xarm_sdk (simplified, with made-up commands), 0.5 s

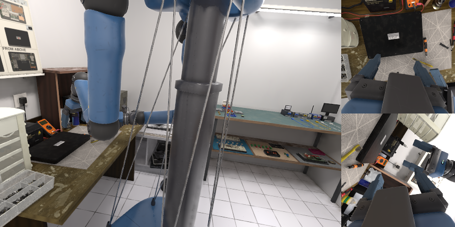R 438 5 143, 64 77 -6, -51 48 71, 88. L 460 130 158, 31 6 -95, 18 -98 0, 94. Base. Camera -365 525 491, 53 -80 -29, -81 -57 10
right.set_servo_cartesian([438.1, 5.3, 142.7, 94.7, 44.2, 143.4])
right.set_gripper_position(795)
left.set_servo_cartesian([459.9, 130.3, 158.1, 180.0, -18.2, 10.3])
left.set_gripper_position(850)
base.move(0.0, 0.0, 0.0)

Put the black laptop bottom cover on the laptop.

finish()
